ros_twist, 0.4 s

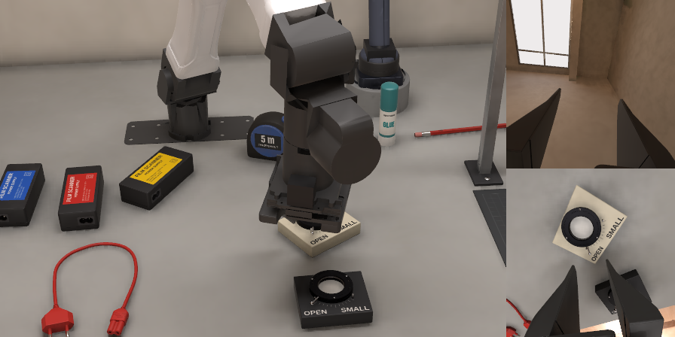R 370 -139 54, -3 -3 -100, 27 96 -4, 40. L 322 323 525, 99 10 -3, -10 99 7, 75. Camera 1188 -216 670, -83 1 -55, 3 100 -4

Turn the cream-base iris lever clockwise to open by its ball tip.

right_twist: {linear: {x: 0.028, y: 0.012, z: 0.206}, angular: {x: 0.07, y: -0.16, z: 0.00}}
right_gripper: {position: 0.040}
left_twist: {linear: {x: 0.000, y: 0.000, z: 0.000}, angular: {x: 0.00, y: 0.00, z: 0.00}}
left_gripper: {position: 0.075}
